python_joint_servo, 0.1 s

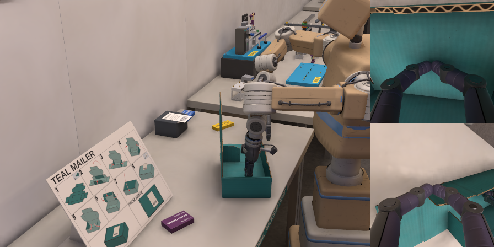R joints 88 61 -109 128 -48 3 61, 268 -204 871, -6 50 -86, -1 86 50, 0, tips 0 -7 146, 0 7 146. L joints 93 3 -115 99 -57 -10 101, 350 35 827, 12 -16 -98, -9 98 -17, 0, tips 0 6 145, 0 -7 146. Torso joints 503. Base. Camera 353 1469 1662, 14 -91 -40, -99 -14 -3
right.servo_j([1.543, 1.061, -1.906, 2.234, -0.837, 0.044, 1.066])
right.gripper.move(0.000)
right.move_thumb(0.000, -0.007, 0.146)
right.move_index(0.000, 0.007, 0.146)
left.servo_j([1.618, 0.044, -2.002, 1.732, -0.987, -0.176, 1.756])
left.gripper.move(0.000)
left.move_thumb(0.000, 0.006, 0.145)
left.move_index(0.000, -0.007, 0.146)
torso.move(0.503)
base.move(0.000, 0.000, 0.000)

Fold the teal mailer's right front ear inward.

right.servo_j([1.426, 1.007, -1.916, 2.206, -0.724, -0.058, 0.971])
right.move_thumb(0.000, -0.005, 0.145)
right.move_index(0.000, 0.003, 0.144)
left.servo_j([1.573, 0.050, -2.031, 1.688, -0.953, -0.195, 1.696])
left.move_thumb(0.000, 0.004, 0.144)
left.move_index(0.000, -0.003, 0.144)
